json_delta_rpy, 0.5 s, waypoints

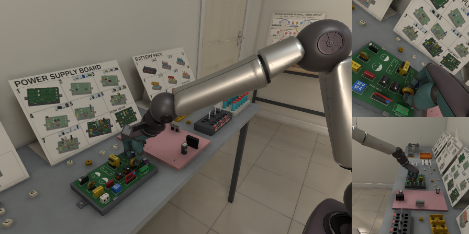R 622 194 827, -1 4 -100, 100 3 -1, 0, tips 15 36 124, 16 56 125, 7 45 63, -10 42 56, -22 42 51. Base. Camera 182 515 1251, 58 -68 -45, -76 -65 2

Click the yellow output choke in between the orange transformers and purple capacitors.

{"arm": {"position": {"x": 0.0, "y": 2.0, "z": 2.4}, "rotation": {"roll": 0.0, "pitch": 0.1, "yaw": 0.0}, "thumb": {"thumb_x": 0.9, "thumb_y": 13.0, "thumb_z": -4.6}, "index": {"index_x": 1.9, "index_y": -12.3, "index_z": -4.6}, "middle": {"middle_x": 0.0, "middle_y": 0.0, "middle_z": -0.2}, "ring": {"ring_x": -0.2, "ring_y": 0.2, "ring_z": -0.1}, "little": {"little_x": 0.4, "little_y": 0.0, "little_z": -0.2}}, "base": {"forward": 0.1, "left": 0.1, "turn_left": 0.0}}
